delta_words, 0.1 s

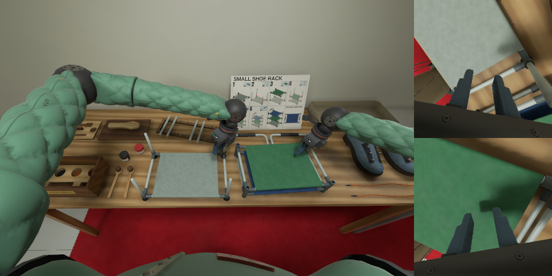R 422 663 464, -23 97 -3, 79 20 58, 30. L 46 630 447, -24 96 -14, 71 28 65, 30. Base. Head 0 50. Camera 1559, 0 77 63, 100 0 0

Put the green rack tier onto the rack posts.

R right 50 down 3 near 17 tipnear 1 cw 16 tipright 7 L right 58 down 18 near 19 tipaway 2 cw 19 tipright 8 B500500500 E500500
